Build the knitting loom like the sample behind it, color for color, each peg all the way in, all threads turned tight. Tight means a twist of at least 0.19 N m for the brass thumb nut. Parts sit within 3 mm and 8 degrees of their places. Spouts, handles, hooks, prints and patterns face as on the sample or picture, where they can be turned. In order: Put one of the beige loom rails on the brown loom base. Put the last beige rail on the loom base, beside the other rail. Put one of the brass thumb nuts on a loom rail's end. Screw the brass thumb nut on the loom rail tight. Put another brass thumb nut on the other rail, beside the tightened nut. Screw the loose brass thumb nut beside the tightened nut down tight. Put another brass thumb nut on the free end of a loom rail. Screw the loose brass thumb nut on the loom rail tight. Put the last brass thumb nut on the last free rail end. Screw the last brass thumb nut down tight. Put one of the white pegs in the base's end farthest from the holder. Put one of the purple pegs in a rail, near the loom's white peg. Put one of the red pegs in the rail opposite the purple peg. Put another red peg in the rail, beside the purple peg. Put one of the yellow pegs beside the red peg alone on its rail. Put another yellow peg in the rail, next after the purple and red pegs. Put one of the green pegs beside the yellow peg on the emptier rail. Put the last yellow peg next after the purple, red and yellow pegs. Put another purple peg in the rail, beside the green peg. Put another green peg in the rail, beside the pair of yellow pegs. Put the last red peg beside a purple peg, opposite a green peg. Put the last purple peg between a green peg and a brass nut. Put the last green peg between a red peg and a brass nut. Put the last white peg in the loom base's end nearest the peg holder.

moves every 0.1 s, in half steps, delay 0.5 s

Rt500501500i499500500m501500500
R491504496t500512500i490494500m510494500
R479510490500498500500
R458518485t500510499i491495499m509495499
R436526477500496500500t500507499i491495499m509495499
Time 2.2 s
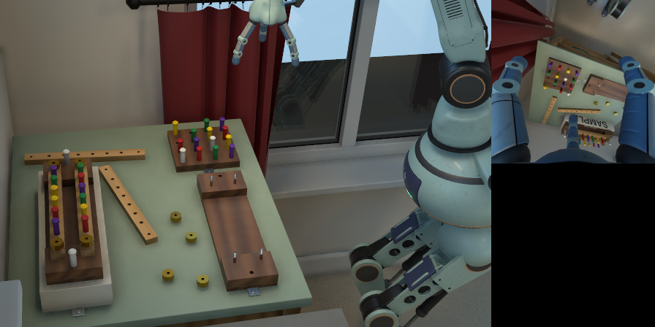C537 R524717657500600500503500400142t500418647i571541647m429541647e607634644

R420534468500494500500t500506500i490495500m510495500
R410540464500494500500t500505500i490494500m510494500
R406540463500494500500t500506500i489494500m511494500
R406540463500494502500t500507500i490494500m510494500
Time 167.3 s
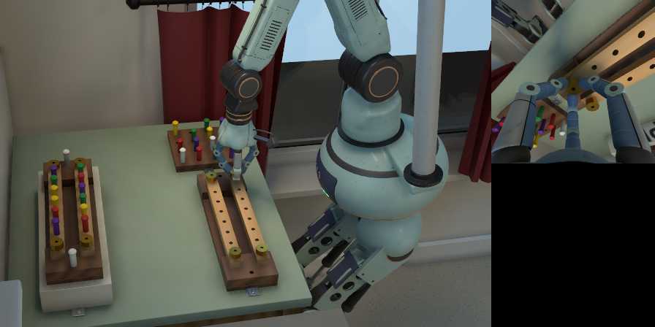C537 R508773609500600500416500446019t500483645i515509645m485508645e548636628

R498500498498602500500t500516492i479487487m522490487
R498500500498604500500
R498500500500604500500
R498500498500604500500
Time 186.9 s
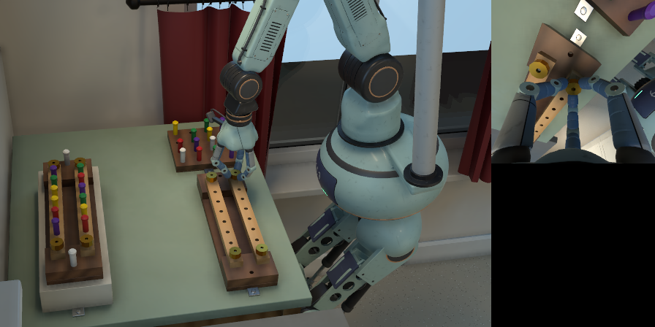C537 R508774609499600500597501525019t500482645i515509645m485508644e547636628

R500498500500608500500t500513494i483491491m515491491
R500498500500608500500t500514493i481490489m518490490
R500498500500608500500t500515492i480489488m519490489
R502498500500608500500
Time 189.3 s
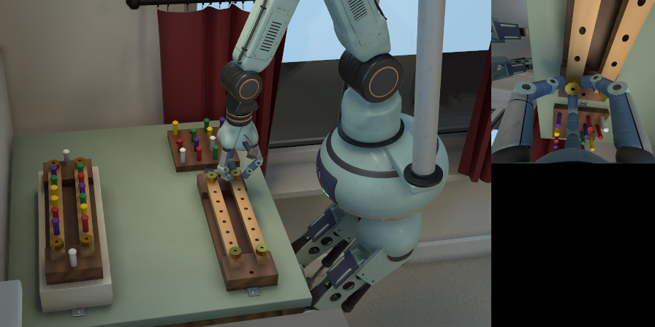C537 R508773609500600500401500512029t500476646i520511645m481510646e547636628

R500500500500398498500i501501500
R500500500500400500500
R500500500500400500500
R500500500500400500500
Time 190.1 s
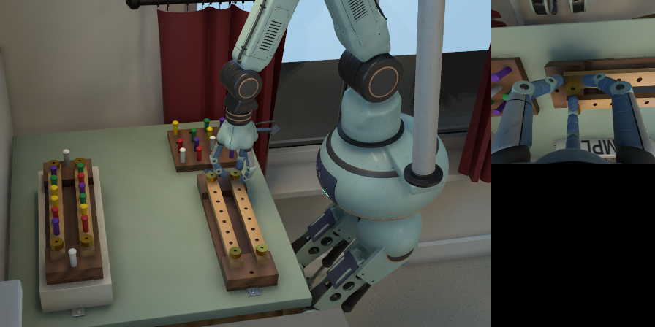C537 R508773609500600500464500407037t500473647i523513646m477513646e548636628

R500502500500402500500t500508497i491494496m510494496
R500502500500418500500t500505500i496498500m504498500
R500500500500438502500i498499501
R500500500500464502500t500498501i502501501m498501501
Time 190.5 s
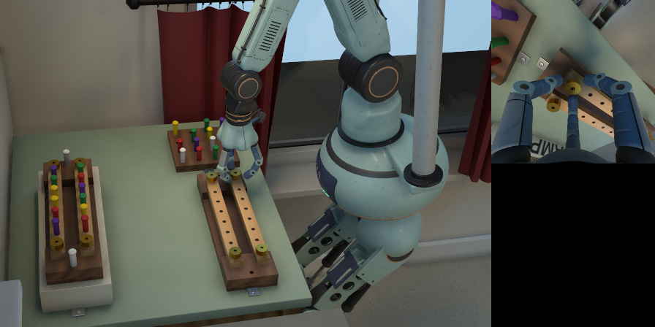C537 R508773609500600500546500411037t500473647i523514646m477513646e547636628

R500500500500488500500t500506497i492495496m508495496
Rt500513493i483490491m517490490
Rt500517491i480488488m521488487
R500498500500504500500t500519490i478488486m523487485
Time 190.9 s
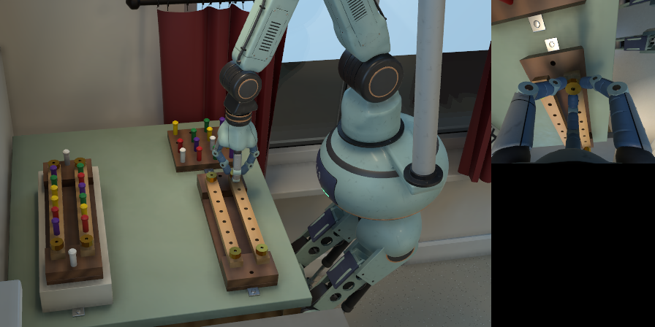C537 R508773609500600500591500458024t500481646i518510645m483510645e547636628

R500498500500522500500t500520488i476487483m525486482
R500500500500544500500t500520488i475487483m525485482
R500500500500574500500
R500498500500598500500
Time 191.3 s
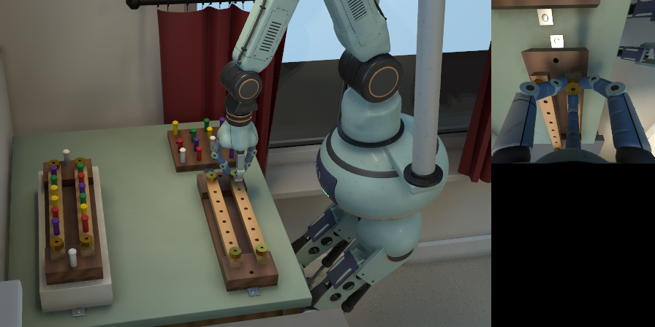C537 R508774609500600500595500468020t500482645i516509645m485509645e547636628

R500498500500610500500
R500500500500612500500
R500500500500612500500
R500498500500612500500i474489483m524483482
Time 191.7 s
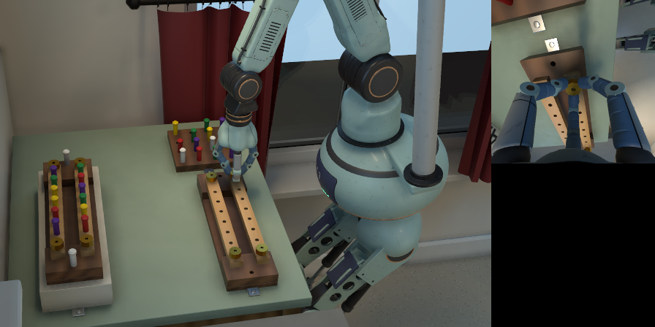C537 R508774609500600500585500447018t500483645i516507644m486509645e547636628

R500498498500610500500
R500500498500610500500
R500498500500610500500
R500498500500612500500
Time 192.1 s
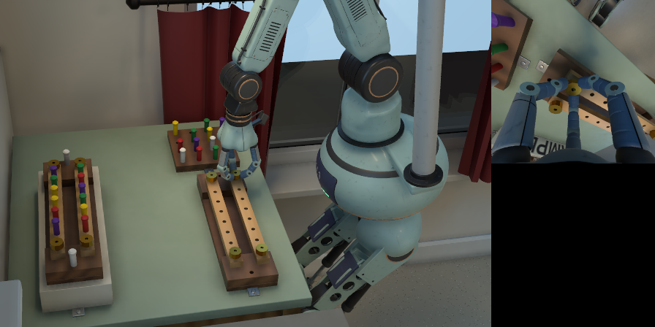C537 R508774609500600500520500402018t500483645i516507644m486509645e547636628

R500500500500612500500
R500498500500608500500
R500498500500590500500
R500498500500566500500
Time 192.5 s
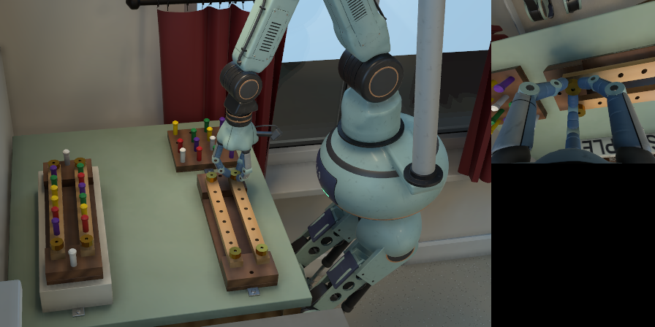C537 R509774609500600500441500419018t500483645i515508644m485508645e547636628

R500498500500558500500
R500498500500556502500
R500498500500556502500t500519489i473491483m524483481
R500498500498556500500
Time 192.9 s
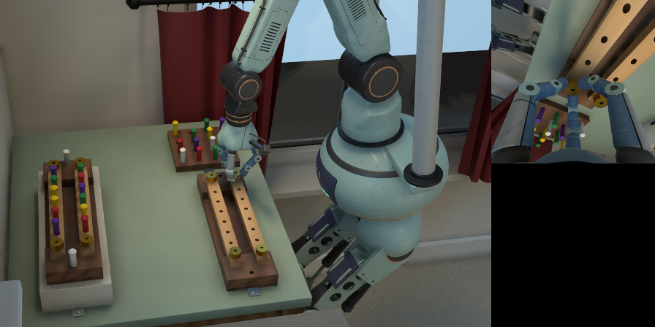C537 R509774609500600500401500485018t500483645i515508644m485509645e547636628

R500498500498556500500i472493483m523480481
R500498500500556500500
R500498500500542500500t500519490i471495483m521478482
R500498500500528500500
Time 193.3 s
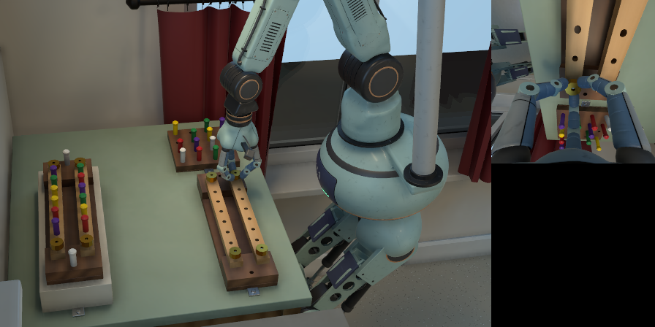C537 R509774609499600501404499529018t500483644i517506644m487510644e547636628

R500498500500520500500i470496482m520476481
R500498500500520500500
R500498500500520500500i472493483m519475481
R500498498500520500500
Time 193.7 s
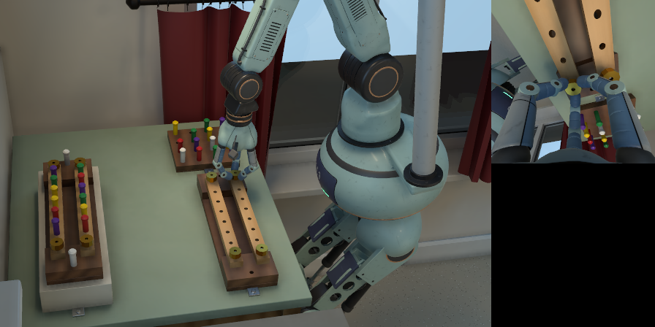C537 R509774609499600500423500564019t500483644i517505644m488512644e547636628

R500498498500520500500t500520489i475490484m518475482
R500500500500500500500
Rm518474481
hold
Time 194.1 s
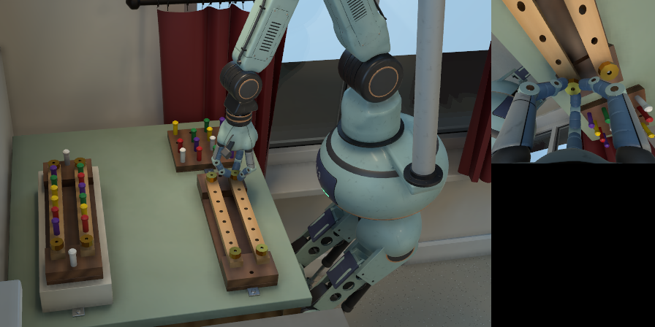C537 R509774609500600500433500575018t500483645i514510644m489512644e547636628

hold
hold
R500500498500504500500i476489485m518473481
R500500498500516500500
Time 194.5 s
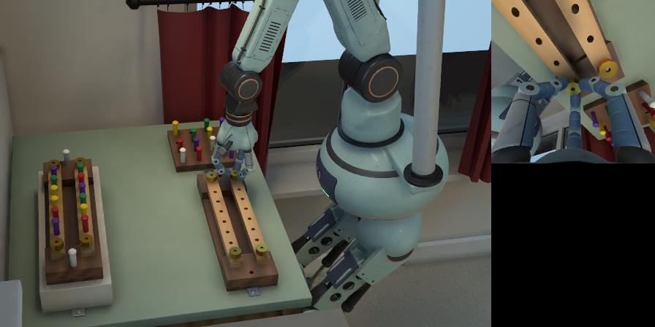C537 R508774609500600500437500578018t500483645i514510644m488511644e547636628

R500498498500528500500
R500498498500542500500
R500500500500488500500
Ri476491485m517472481
R500500498
Rt501522488
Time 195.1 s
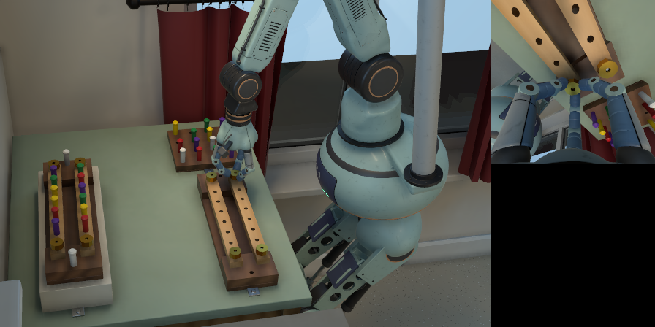C537 R508774609500600500440500580018t500482645i514510644m488511644e547636628

hold
R502500498500510500500t501521488i479489486m518473480
R502500498500522500500
R502500498500536500500
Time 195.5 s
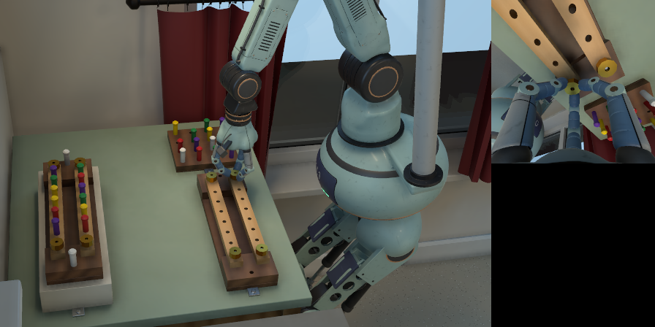C537 R508774609500600499440500580018t500482645i513510644m487510644e547636628

R502500498500550500500
R500500498500490500500
hold
R500500498t501522488i478491487m516471481
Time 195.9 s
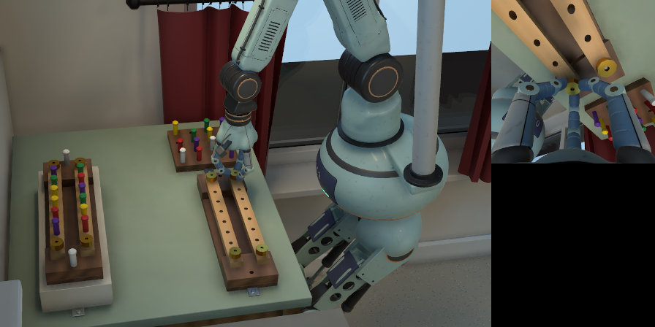C537 R508774609500600499443501582018t500482645i513510644m487510644e547636628

hold
hold
R502500498500516500500
R502500498500530500500i480490487m517472480
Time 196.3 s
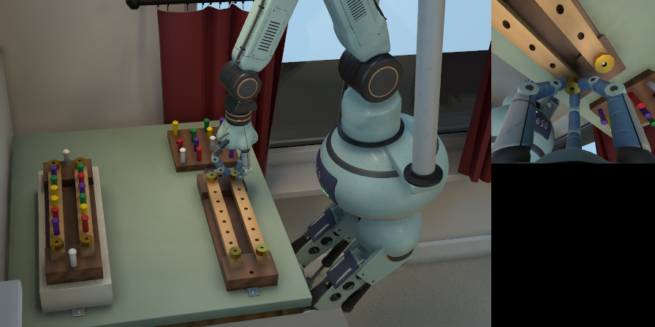C537 R508774609500600499447501585018t500482645i513509644m488509644e547636628

R502500498500544500500
R500500500500496500500
hold
R500500498
hold
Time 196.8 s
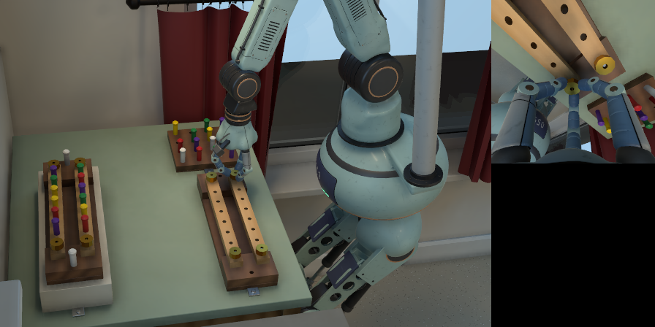C537 R508774609500600499448501585018t500481645i513509644m487509644e547636628

hold
R500500498500500500500t500518491i484492491m515478485
R500500498500498500500t500507497i493497497m506492496
Rt500499500i501500500m499500500
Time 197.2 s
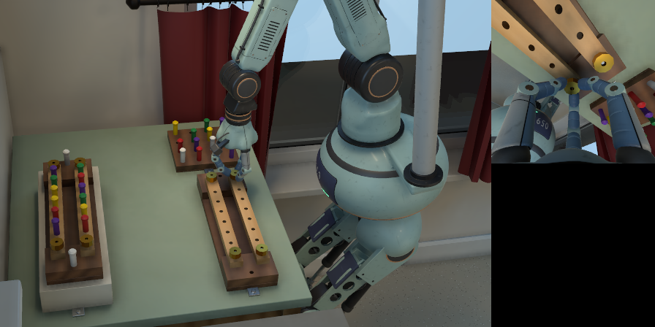C537 R508774609500600499453501588018t500481645i514509644m488509644e547636628

Rt500497500i502501500m498501500
R500498500t500495500i504502500m496501500
R500496500t500493500i507504501m491502501
R500486500t500495501i507504502m490503501
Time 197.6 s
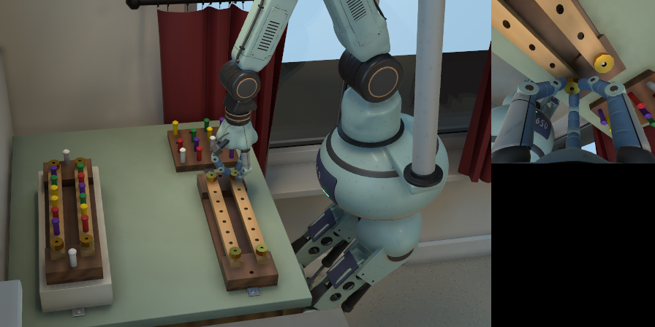C537 R508774609500600499452501588018t500481645i514509644m487509644e547636628

R498474502t500503501i500500502m499499502
R482468515500498500500t500503501i499499502m502498501
R463470529500496500500t500504501i497498501
R441480544502494500500t500503499i497498499m503498499
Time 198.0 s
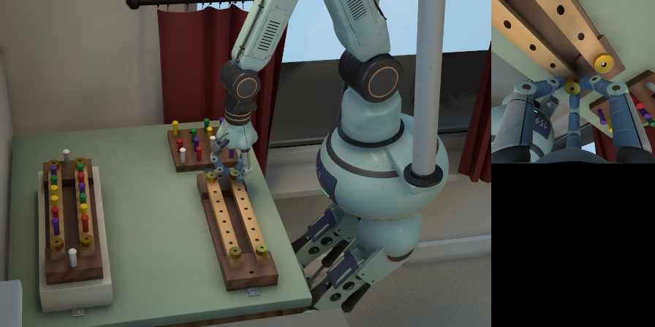C537 R508773609500600499452501587026t500477646i517510644m484511645e547636628

R430492554502492500500t500511496i487492494m512493494
R424500561502492500500t500505498i495496498m505497498
R424504561502492502500t500508497i490494495m510494495
R430506554502492502500t500495502i506503503m494503503
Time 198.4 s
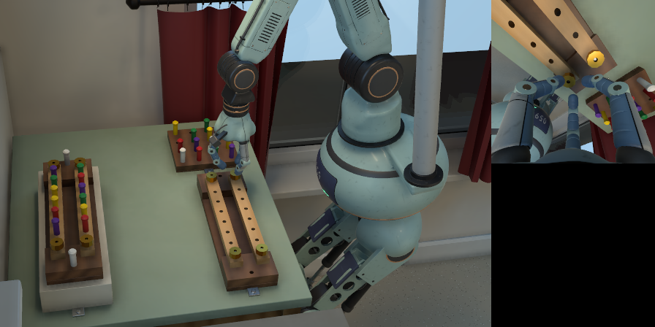C537 R506768611500600499451501587031t500476647i520512647m480512647e550634630

R438506550500494502500
R451508540500494502500m493504504
R463510527t500498501
R479510517502498500500
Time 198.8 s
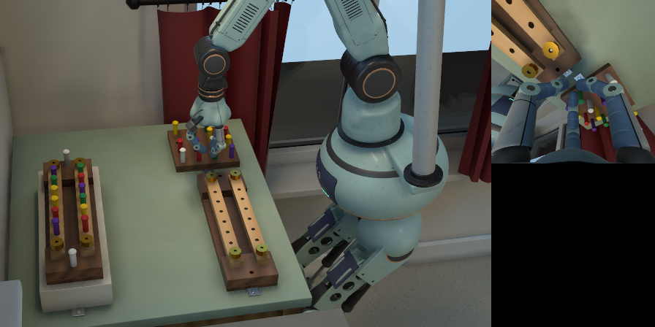C537 R491766623501600500446501584013t500484644i512507644m488507643e545636633

R490510508
R496508504
R498506500
R500502500
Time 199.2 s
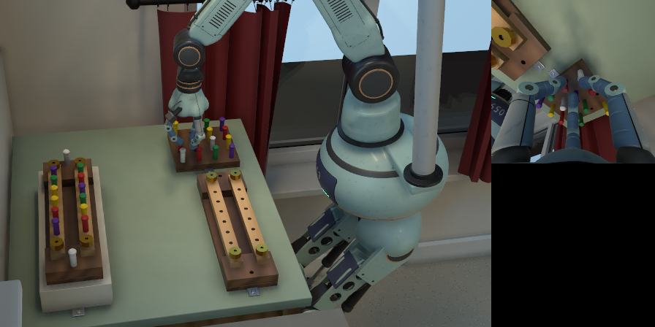C537 R478768633500600499442500581024t500480646i517509646m483510646e537640636

hold
hold
hold
R500510498500498500500
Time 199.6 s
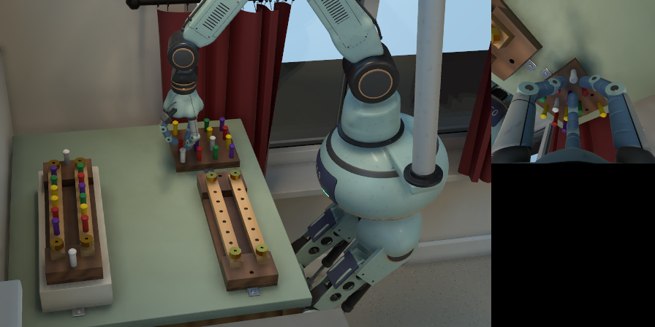C537 R476770635500600500442500581025t500479646i517510646m482510647e534643637

R498520498
R498526498500498502500
R498526500t500505500i496498500m505498500
R500524500
R500518500t500505500i496498500m505497500
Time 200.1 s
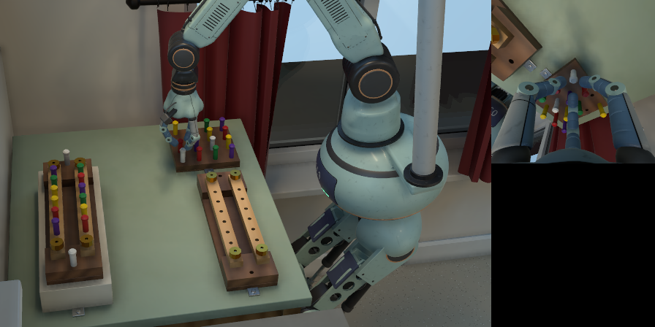C537 R476770635500600500442500581025t500479646i517510646m482510647e534643637

R500512500t500505500i496498500m505497500
R500504500t500505500i496498500m505497500
Rt500505500i496498500m505497500
Rt500501500i499500500m501499499
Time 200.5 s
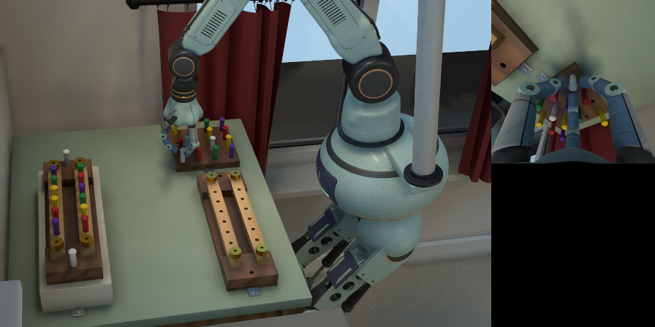C537 R476775635499600500440499580021t500482647i516509646m484509647e530645636

Rt500505497i493496496m507496495
Rt500510494i487493492m513492491
Rt500513493i484490489m517490489
Ri485491490
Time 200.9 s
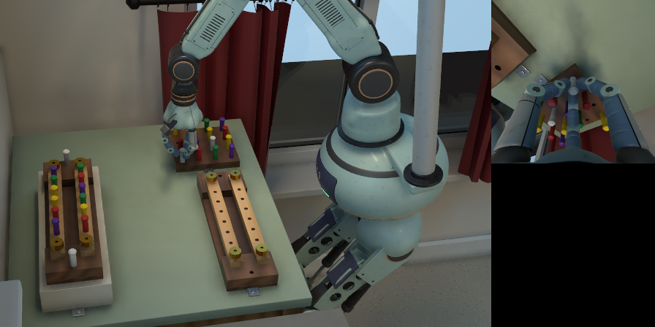C537 R476777634499600500440499580010t500487647i512507647m489506647e529646636

R500498500
R500486500i485491491
R500470498
R505454484500496500500
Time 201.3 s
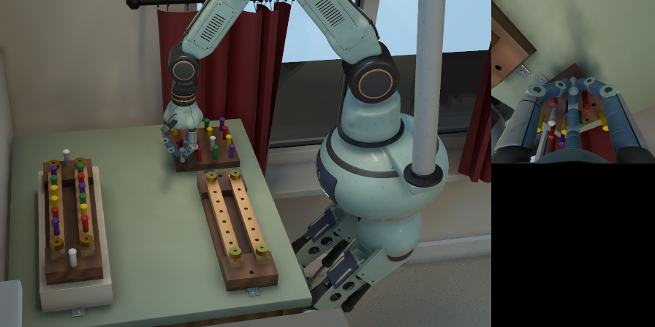C537 R476777634499600500441499580008t500489646i511506646m490506646e529646636

R515446465500494500500
R526458439500490500500
R535476417500486498500
R539488407500482498500
